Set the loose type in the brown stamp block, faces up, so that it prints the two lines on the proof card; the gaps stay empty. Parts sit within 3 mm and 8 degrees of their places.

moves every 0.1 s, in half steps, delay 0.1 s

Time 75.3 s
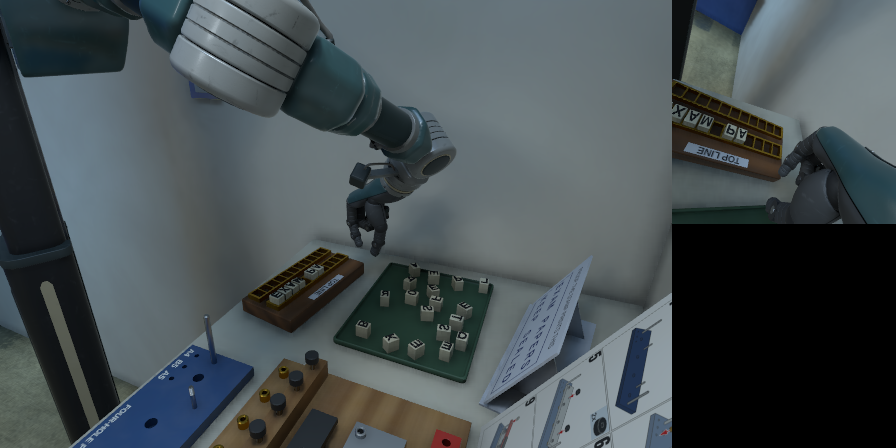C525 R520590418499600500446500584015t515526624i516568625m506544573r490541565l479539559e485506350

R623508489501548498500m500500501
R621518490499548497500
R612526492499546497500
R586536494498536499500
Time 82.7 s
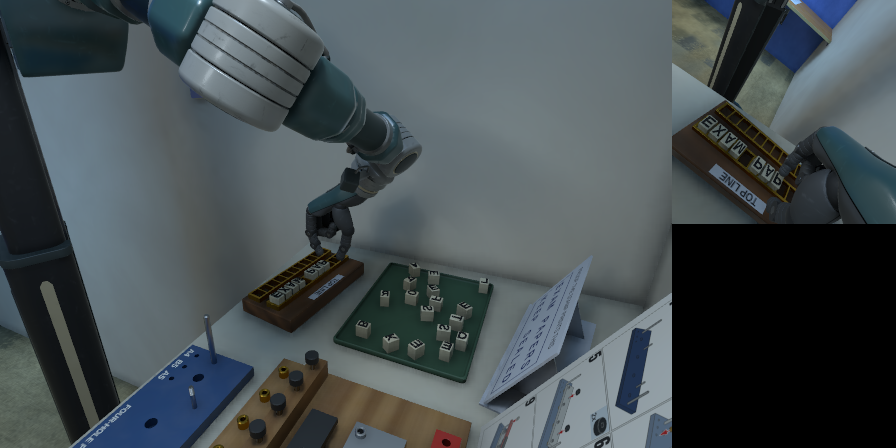C525 R501591414499600495407501537014t515527624i515568626m506544573r490540565l478539559e487508353

R578498388471418502500
R576506387470418499500
R575514388471418495500
R571524391473420491500
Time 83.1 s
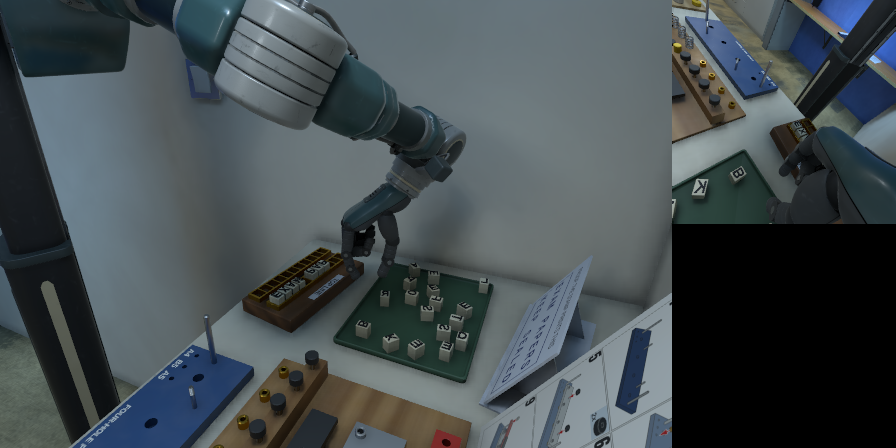C525 R518590391504598478402500482014t515526624i515568626m506544574r490540566l479539559e491509358

R558536411480432491500
R540544433487450495500
R522542464493472496500
R508532486497488498500
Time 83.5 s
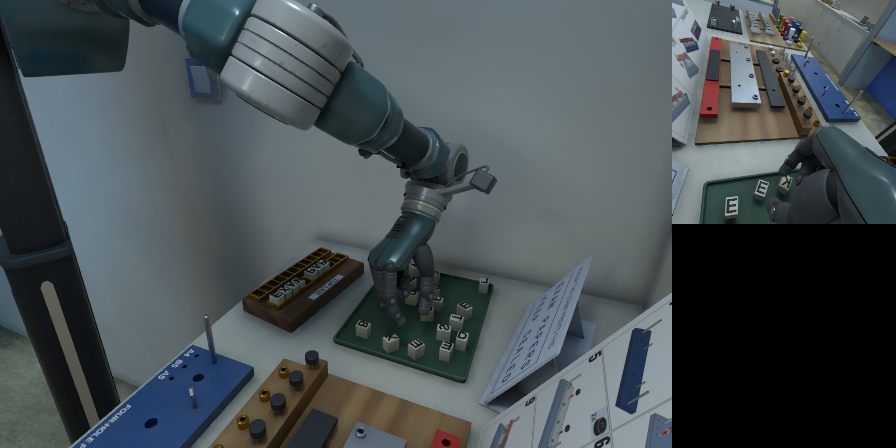C525 R529598375518594472417500444014t515526624i515568626m506544574r490540566l479539559e491510359

R498518499
hold
hold
hold
